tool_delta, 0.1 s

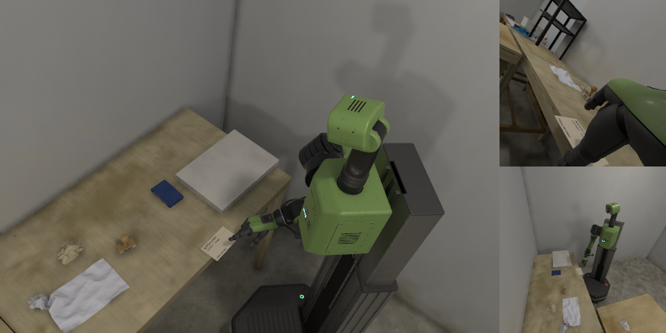R 151 1448 901, -49 86 -13, -84 -51 -20, 48, tips 22 11 127, 18 105 124, 6 42 71, -10 39 63. Camera 1498, 9 75 65, 99 -12 0

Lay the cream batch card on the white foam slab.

R500500500500500500523t493478496i498501500m500501504r500502503
